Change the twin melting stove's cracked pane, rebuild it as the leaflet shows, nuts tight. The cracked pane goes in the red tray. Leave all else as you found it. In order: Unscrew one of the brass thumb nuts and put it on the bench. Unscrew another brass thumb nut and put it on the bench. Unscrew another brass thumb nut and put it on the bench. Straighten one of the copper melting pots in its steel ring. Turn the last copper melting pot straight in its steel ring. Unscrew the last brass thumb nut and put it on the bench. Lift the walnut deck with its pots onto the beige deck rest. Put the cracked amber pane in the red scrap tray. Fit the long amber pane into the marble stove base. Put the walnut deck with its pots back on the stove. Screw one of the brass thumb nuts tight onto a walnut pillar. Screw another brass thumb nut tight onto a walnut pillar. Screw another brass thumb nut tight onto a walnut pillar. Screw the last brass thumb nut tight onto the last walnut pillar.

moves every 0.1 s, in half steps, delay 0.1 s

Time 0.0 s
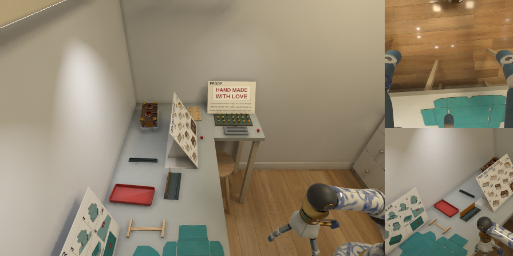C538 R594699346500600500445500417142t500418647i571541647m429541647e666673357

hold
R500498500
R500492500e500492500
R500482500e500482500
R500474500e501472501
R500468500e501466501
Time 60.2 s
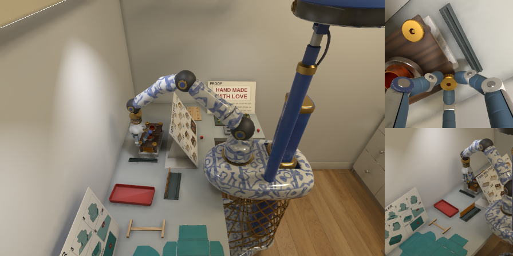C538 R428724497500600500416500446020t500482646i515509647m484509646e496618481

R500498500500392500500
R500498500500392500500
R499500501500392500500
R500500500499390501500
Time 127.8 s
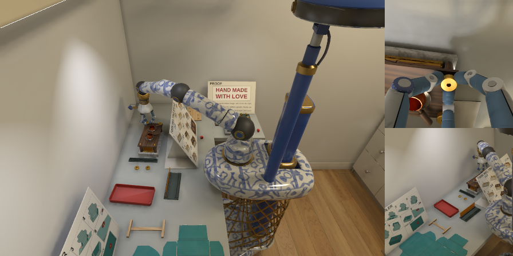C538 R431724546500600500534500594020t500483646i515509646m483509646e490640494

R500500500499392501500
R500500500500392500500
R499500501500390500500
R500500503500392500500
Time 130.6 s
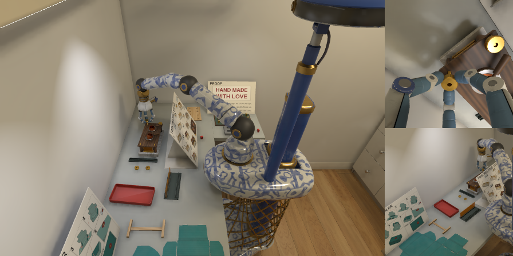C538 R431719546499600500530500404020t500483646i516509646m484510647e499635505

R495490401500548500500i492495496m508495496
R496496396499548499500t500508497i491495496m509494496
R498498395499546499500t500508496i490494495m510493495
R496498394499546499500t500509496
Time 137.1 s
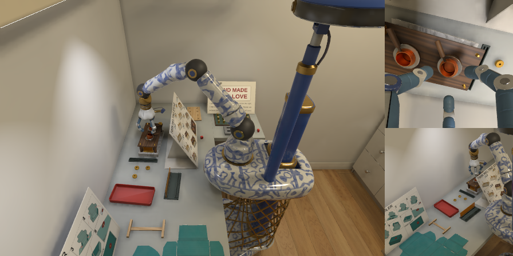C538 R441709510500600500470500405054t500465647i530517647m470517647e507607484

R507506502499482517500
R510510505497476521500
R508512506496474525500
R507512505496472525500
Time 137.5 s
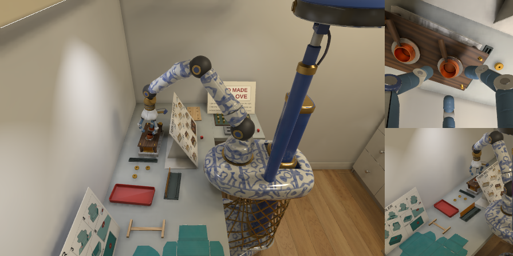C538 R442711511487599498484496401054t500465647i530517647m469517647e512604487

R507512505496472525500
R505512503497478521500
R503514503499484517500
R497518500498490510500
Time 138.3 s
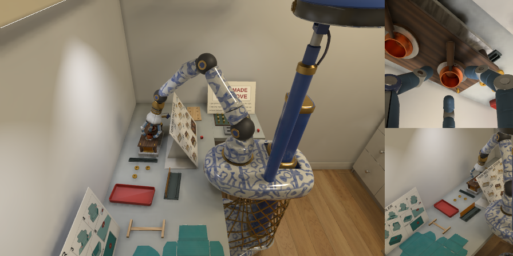C538 R441719511470595491507492401054t500465647i530517647m469517647e519605498

R500502500
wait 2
Rt500503500i497498500m503499500
Rt500509500i492495500m508496500
Rt500513500i489494500m511494500
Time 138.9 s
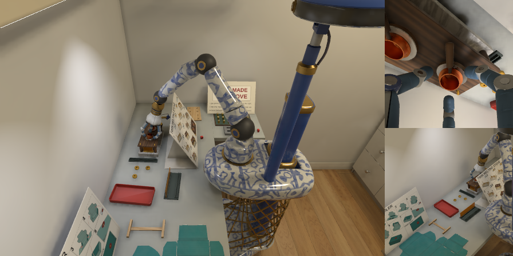C538 R441720511470595491507492401053t500466647i530517647m470517647e518606498

Rt500513500i495497500m511494500
Rt500511500i501501499m511493500
R496502501t500501498i494497497m502499498
Rt500501498i490494496m503498497
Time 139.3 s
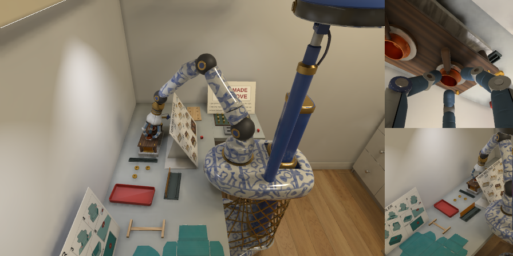C538 R442719511470595490507492401031t500480647i525514648m481511647e518606498

Rt500499498
hold
hold
hold
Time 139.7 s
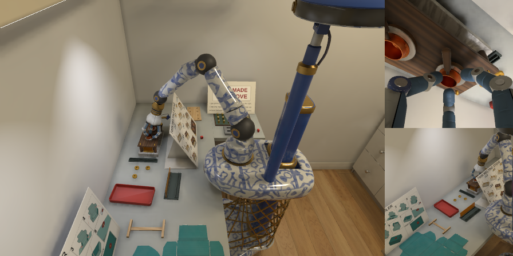C538 R442720511470595490507492401027t500481645i524515647m484509644e518606498

hold
R497500503
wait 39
R496500501500508497500e487498482
R494500502501518492500
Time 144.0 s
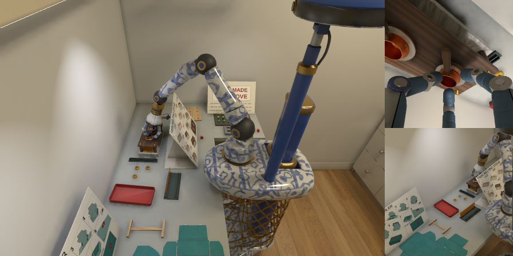C538 R442720511470595490506492401027t500481645i523514647m484509644e518606498

R493498501501524489500
R493498501501526489500
R493500498502526487500
R493502498502526487500
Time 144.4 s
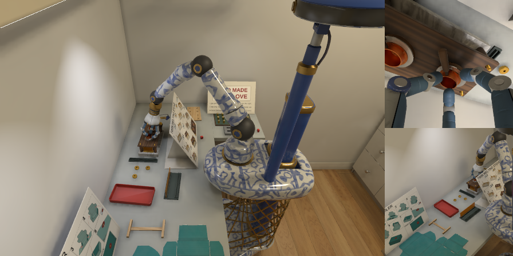C538 R441719511477597495488492401027t500481645i523513647m484509644e513605492

R493502498501526486500
R493500501501526486500t500501500i490497497
R493500501502526487500t500502499i489497496m502499499
R493500501502528487500i489496496m503498499
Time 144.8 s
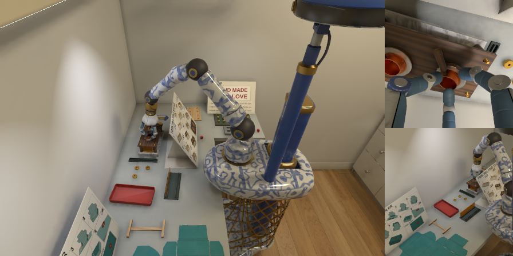C538 R441719510487599498469494405026t500481645i524511646m484509644e508607486

R494502500501528486500t500503498i488494495m504498498
R493502501499526487500
R493502501501522489500t500501500i489495496
R494502502502516493500
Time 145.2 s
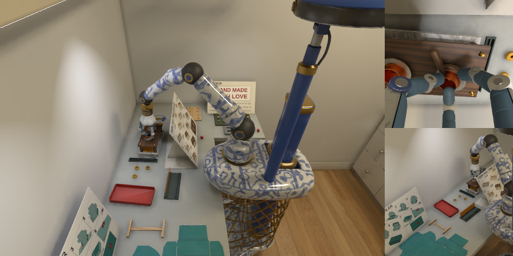C538 R440719509497600499450498413020t500484643i523510646m488507642e503610483

R494502502502510496500
hold
R497502503
hold
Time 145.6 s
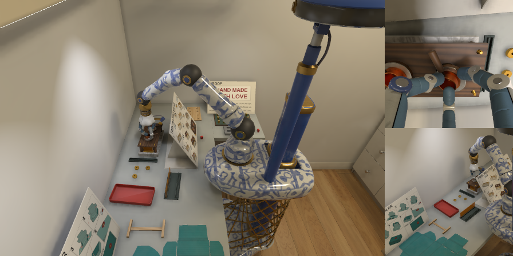C538 R440719509500600500445500416020t500484644i523509646m488507642e501611481

R497502503501500501500
hold
Rt500499500i489498497m499501501
Rt500492502i496502499m492504503
Rt500483503i506507501m483509504
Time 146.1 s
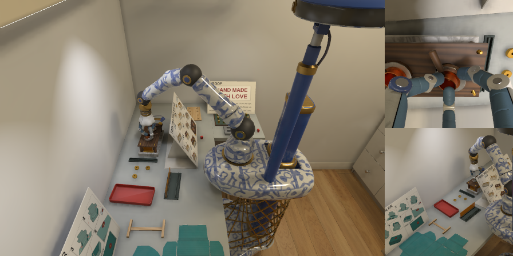C538 R440719509500600500446500416021t500483644i523509646m488507642e501611481

Rt500480503i510510501m480511504
Ri510510500m481512503
Rt500493500i508507500m484511502
Ri503502500m488508501
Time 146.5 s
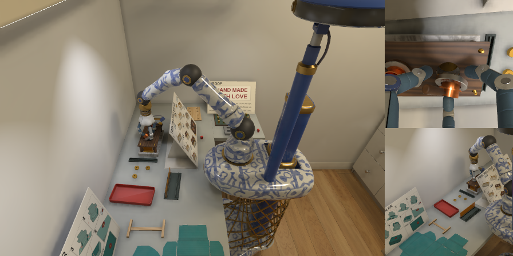C538 R440719510500600500445500416056t500463647i532518646m470517646e501611481

Rm491506501
Ri499499500
Rm497502500
Rm499500500
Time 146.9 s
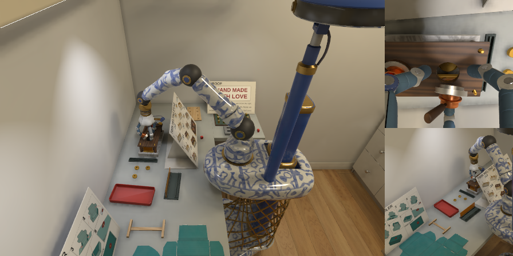C538 R440719510500600500445500416064t500462646i533519647m462523647e501611481

Rm501499500
Rm501498500
R500498500500504500500m502498500
R501492501500516500500m502497501
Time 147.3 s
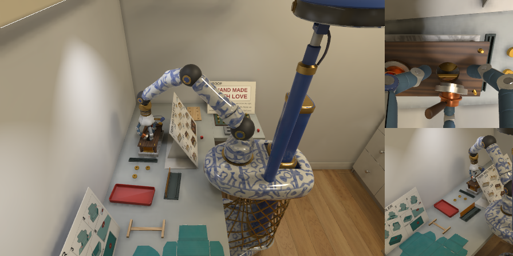C538 R440719510500600500445500416063t500462646i533519646m463522646e501611481

R501488501500526500500m502498501
R500484500500532500500
R500482500499536499500m502499500
R500480500499538499500
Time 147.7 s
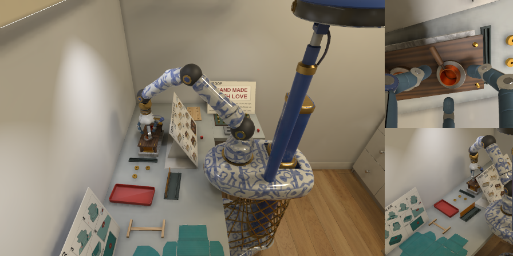C538 R440716510499600500429500430061t500462646i533519646m466520647e502610480

R499480501500538500500
R500482500500536500500
R500484500500532500500
R499486499500526500500
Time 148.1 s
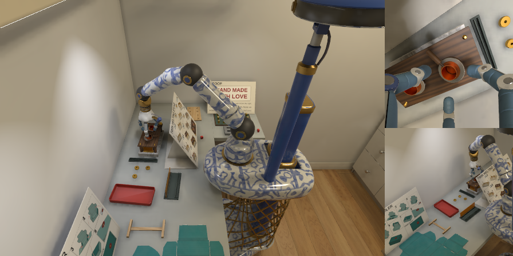C538 R440712510500600500412500452060t500462646i533519646m466519647e502609477

R500490500501518499500
R501496501500510500500
R500498500500502500500
hold
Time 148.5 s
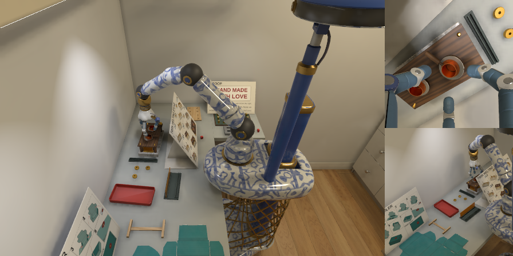C538 R440711510500600500407500463060t500462646i533519646m466519647e502608476

hold
R500504500500514500500
R500508500500532500500
R499510501500542500500
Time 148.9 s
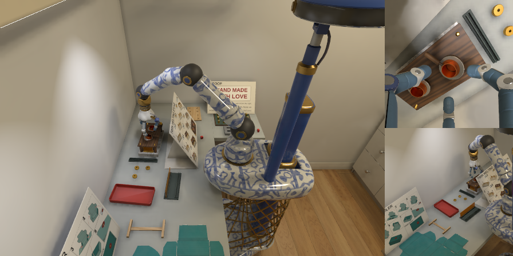C538 R440711510500600500405500470060t500462646i533519646m466519647e502608476

R500512503500548500500
R501512501500552500500
R500512500500552500500
R499510501500550500500
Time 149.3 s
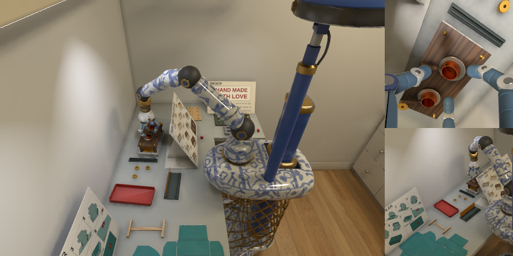C538 R440714510500600500400500507060t500462646i533519646m466519647e500610474

R499510501500548500500
R500508500500536500500
R500506500500524500500
hold
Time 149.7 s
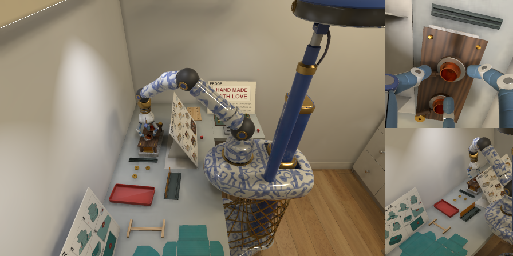C538 R439716510500600500407500538060t500462646i533519646m466519647e498612472

R500500500500502500500
hold
hold
R503500503494506505500t500505500i496498500m505497499
R504500504488514511500
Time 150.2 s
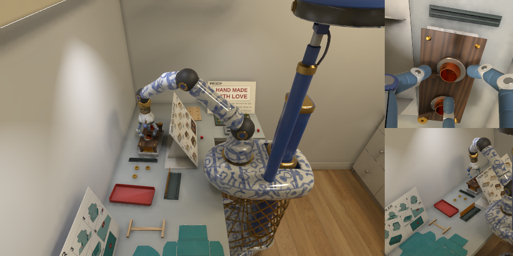C538 R439716510500600499409500541060t500462646i533519646m466519647e498612472

R505498506485518516500t500501500i499500500m502499499
R505500503482518519500t500506499i491495498m509495498
R505500503482518519500t500501500i499499500m501500500
R505502503482518516500t500505499i494496499m506497499
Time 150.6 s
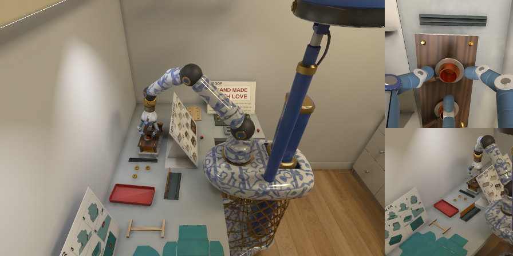C538 R440716511487598488416495553047t500468646i527516646m473515646e502609477

R504506502487514512500t500498501i502501501m498502501
R500510500491508508500m498501501
R499514499
R497518497t500499500
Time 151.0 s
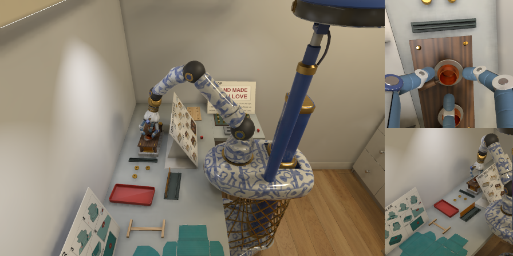C538 R440718511478596482421493561048t500468647i527516646m473516646e505608483

R496516496
R497514497
R499508499
hold
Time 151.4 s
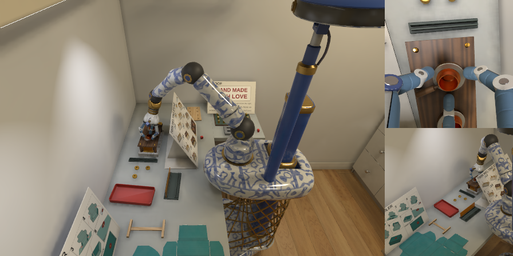C538 R440721510478596481421494561049t500467647i528516647m472516647e504610483

R500500500
hold
Rt500503500i498499500m502499500
Rt500509500i493496500m507496500
Rt500512500i490494500m510494500
Rt500506500i495497500m505497500
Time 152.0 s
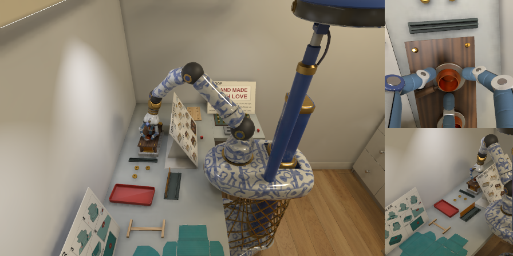C538 R440721510478596481421493561040t500472647i525514647m475514647e503610484

Rt500504499i494497498m506497498
Rt500502500i498499500m502499500
Ri499499500m502499500
Rt500504498i495497498m505497498
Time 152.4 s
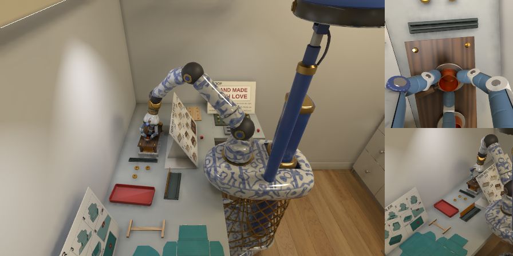C538 R440721510478596481421493561028t500478647i519511646m481511646e503610484

Rt500505498i494496497m507496497
Rt500504498i495497498m505497497
Rm506497497
Rt500504498i495498498
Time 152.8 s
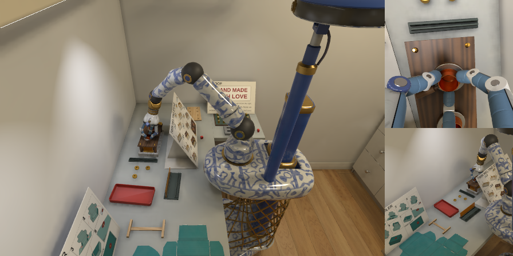C538 R440722510478596481421493561026t500479646i518510646m482511646e503610484

Rm505497498
hold
R500496500500502500500
R500492500503504497500t500503500i496498499m503497499
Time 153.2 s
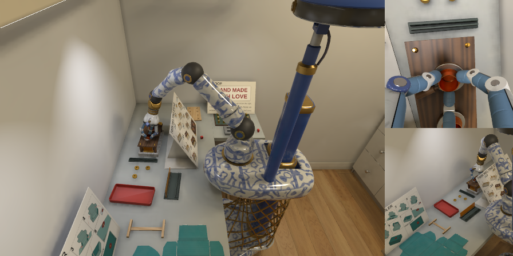C538 R439721510478596481421493561026t500479646i518510646m482511646e503610484

R500494500505508493500i497499499
R499498499506510489500
R499500499509510486500
R499498499509512486500t500503498
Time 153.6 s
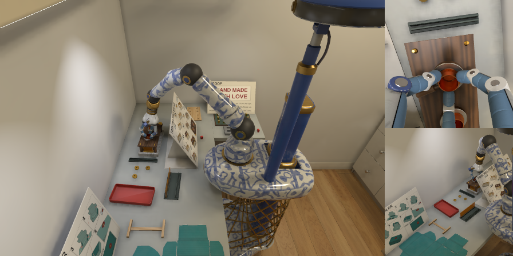C538 R439721510483598486425496566027t500479647i518511646m481511646e502610480

R499498499509512486500m504498498
R497500500509512486500
R499500499509512486500t500502499
R500498500509512486500
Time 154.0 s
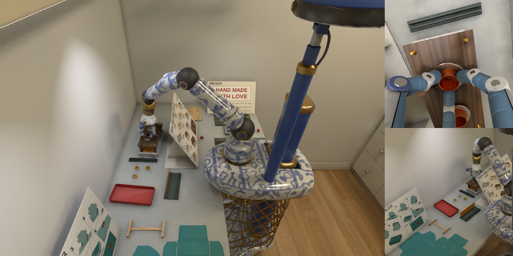C538 R439721510492599494431499572027t500479646i519511646m482511646e498612474

R500500500508510488500m503498499
R500500500508508491500
hold
Rm502498499
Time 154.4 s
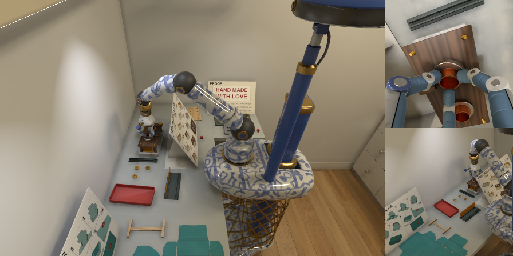C538 R439720510499600500436499577026t500479646i519511646m483510646e495614469

hold
Ri495498498
Ri496498498m502499499
Rt500501500i499499500m501500500
Rt500499500i501500500m499500500
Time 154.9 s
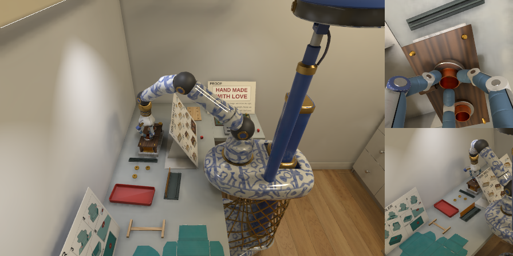C538 R439720510499600500436499577026t500479646i519511646m483510645e495614469

Rt500498500i501501500m498501500
Rt500497500i502501500m498501500
Rt500497500i502502500m497502500
Rt500494500i506504500m494503500
Rt500489500i512507500m489506500
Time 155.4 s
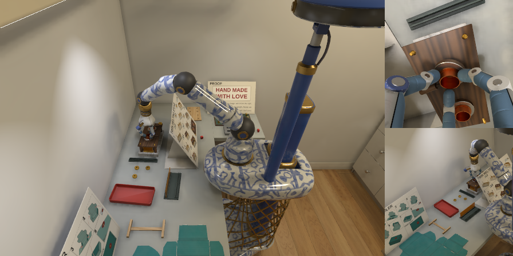C538 R439720510499600500436499577031t500476646i521512646m481511646e495614469

Rt500484500i519511500m485508501
Rt500486501i518511500m487507501
Ri509506500
Ri501501500
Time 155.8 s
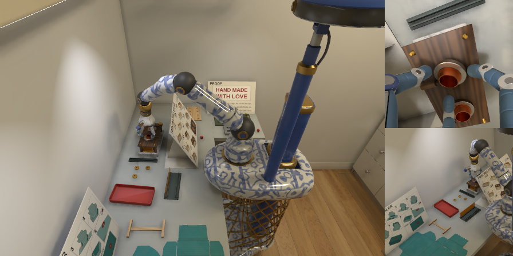C538 R439720510499600500436499577063t500461646i537521646m468519646e495614469

Rt500499500i497498501m498501500
Rm499501500
hold
hold
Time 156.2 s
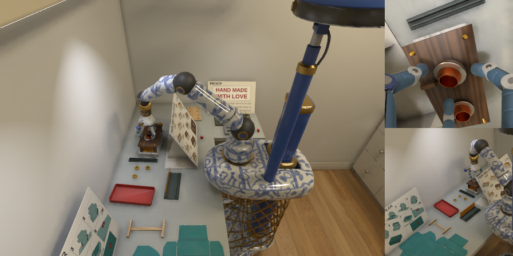C538 R439720510499600500436499577069t500458647i538522647m464521647e495614469

R500502500499490499500
R500504500499478499500
R500506500500470500500
R500506500500466500500
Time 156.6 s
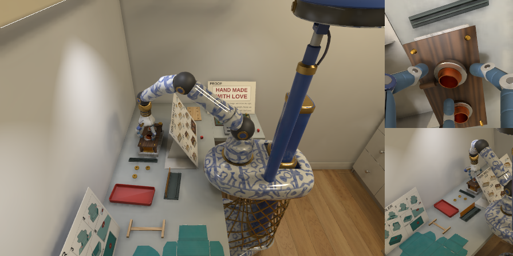C538 R439721510500600500430500571069t500458647i537521647m464521646e495615470

R500506500500464500500
R500506500500464500500
R501504501500472500500e500500500
R500502500500484500500
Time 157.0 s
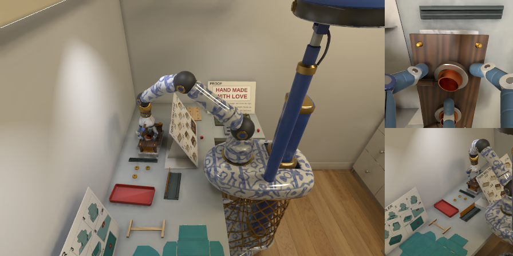C538 R439722510500600500413500550069t500458647i537521647m464521646e495615472

R499502499500492500500
hold
hold
hold
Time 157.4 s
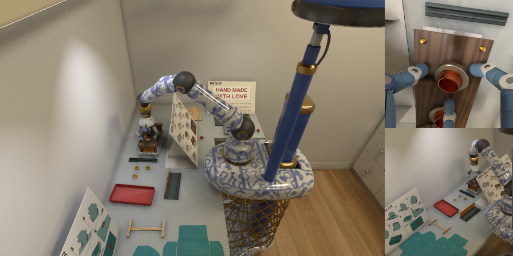C538 R439723510500600500410500543069t500458647i537521647m464521646e495615472

Rt500506500i495497500m504497500
hold
hold
Rt500505500i495497500m504498500
Rt500502499i497499499m502499499
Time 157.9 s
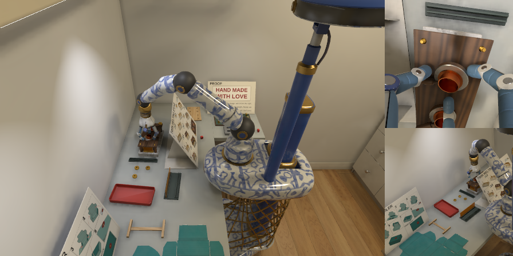C538 R439723510500600500410500543059t500463647i533519647m467519647e495615472

Rt500505499i493496498m506497499
Rt500506498i491495497m507496498
hold
Rt500505499i490494498m506496499
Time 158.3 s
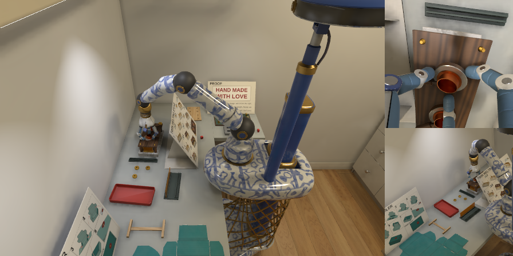C538 R439723510500600500410500543049t500469645i530518646m473515645e495615472

Rt500496502i499499501m497502502
Rt500495502i499499501
hold
hold
